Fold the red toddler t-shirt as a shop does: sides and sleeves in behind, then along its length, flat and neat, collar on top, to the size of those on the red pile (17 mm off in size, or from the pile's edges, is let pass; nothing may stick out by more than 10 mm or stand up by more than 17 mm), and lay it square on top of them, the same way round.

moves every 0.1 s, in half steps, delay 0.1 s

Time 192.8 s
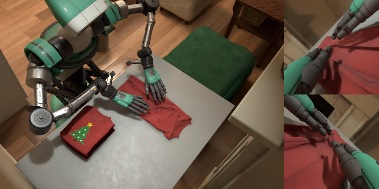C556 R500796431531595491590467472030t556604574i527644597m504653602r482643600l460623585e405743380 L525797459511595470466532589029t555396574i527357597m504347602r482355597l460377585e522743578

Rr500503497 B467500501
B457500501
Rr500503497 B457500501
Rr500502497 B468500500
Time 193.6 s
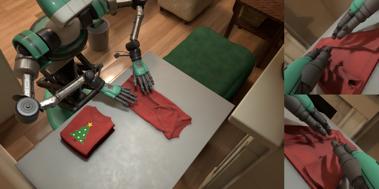C556 R485796443531595491590467472030t556604574i527644597m504653602r483644599l460623585e391743392 L511797470511595470466532588029t555396574i527357597m504347602r482355597l460377585e507743590

hold
hold
hold
hold
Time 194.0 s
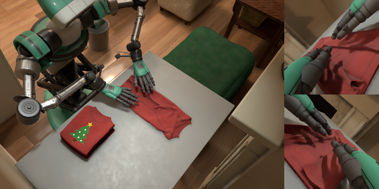C556 R485795443531595491590467472030t556604574i527644597m504653602r483642601l460623585e391743392 L510797470511595470466532588029t555396574i527357597m504347602r482355597l460377585e507743590

hold
hold
hold
R498504502 L503500508
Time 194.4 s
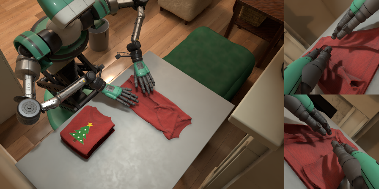C556 R485796443531595491590467472030t556604574i527644597m504653602r483642601l460623585e391743392 L510797470511595470466532588029t555396574i527357597m504347602r482355597l460377585e507743590

R498508504 L505502512
R501512506 L503504512498500500500
R501514506 L501506506
R500514504 L498510500
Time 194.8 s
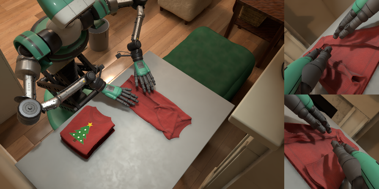C556 R485797444531595491590467472030t556604574i527644597m504653602r483642601l460623585e392744392 L511797472511595469466533588029t555396574i527357597m504347602r483355597l460377585e506742592

R500512502 L495514494
hold
R500502500 L498504498
L500500500500500498500
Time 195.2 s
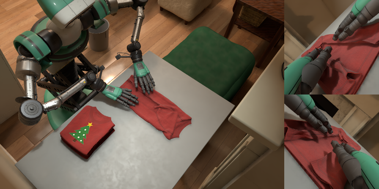C556 R485799444531595491590467472030t556604574i527644597m504653602r483642601l460623585e392745392 L511799471511595469466533588029t555396574i527357597m504347602r483355597l460377585e506743591

hold
hold
hold
R500504500 L498502500
R500508500 L500506500
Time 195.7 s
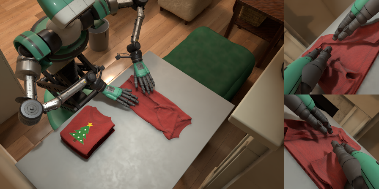C556 R486799444531595491590467472030t556604574i527644597m504653602r483642601l460623585e392745392 L511800471512594469466533588029t555396574i527357597m504347602r483355597l460377585e506744591

R500510500 L500510500
R500510500 L500510500
R500510500 L500510500
R500510500 L500510502
